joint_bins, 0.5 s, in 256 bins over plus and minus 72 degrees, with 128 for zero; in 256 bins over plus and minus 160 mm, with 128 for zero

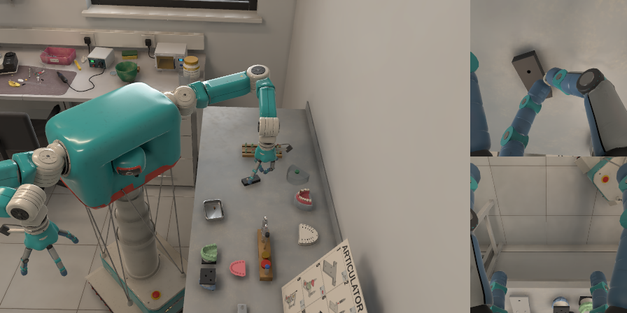R joints 74 110 -52 129 -63 93 131, 298 -405 198, 0 0 -100, 0 100 0, 126, tips 0 -73 123, 72 0 123, 0 72 123, -72 0 123. L joints 65 87 -60 118 -84 86 52, 396 377 79, 0 1 -100, 99 10 0, 1, tips 0 7 123, 86 0 117, 0 -8 123, -90 0 114. Torso joints 395. Base. Camera 1079 -529 1142, -51 55 -66, 71 70 4

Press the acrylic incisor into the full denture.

128 128 128 128 128 128 128 255 128 128 128 128 128 128 128 128 128 128 128 128 143 97 121 66 122 137 172 0 128 127 127 127 128 129 128 131 126 129 128 129 128 128 128 128
